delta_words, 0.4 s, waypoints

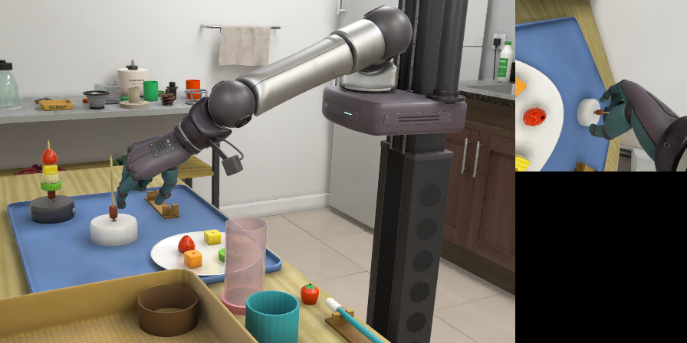R -193 331 986, -31 84 44, -85 -5 -52, 34, tips 15 13 125, 15 80 126, 7 44 74, -10 40 66, -21 39 60. Camera 420, 1 27 96, 100 -3 0

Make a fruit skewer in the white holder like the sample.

R right 85 down 17 near 27 tipnear 25 cw 8 tipright 12 close 1t500500500i500500500m500500500r500500500l501501500
